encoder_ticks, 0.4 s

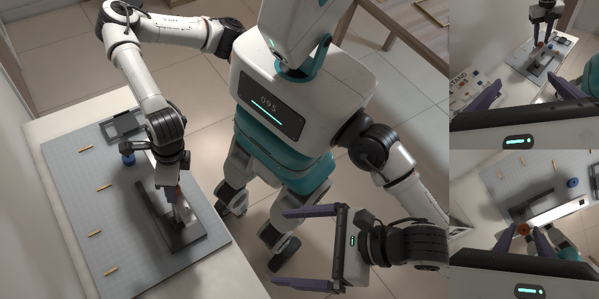R joints 116 21 -101 99 -66 86 121, 413 -49 272, 0 0 -100, -72 -69 0, 50. L joints 17 73 25 127 -63 87 -10, 363 247 379, 37 -64 -67, -84 -54 5, 128. Torso joints 394. Base. Camera 642 301 1095, -41 -35 -84, -72 70 6
3369,2286,903,3175,1298,3023,3429,50,2240,2876,2330,3495,1331,3039,1939,128,394,0,0,2048

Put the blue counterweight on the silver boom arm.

3413,2390,962,3220,1330,3082,3306,60,2242,2879,2327,3495,1332,3037,1940,128,394,0,0,2048
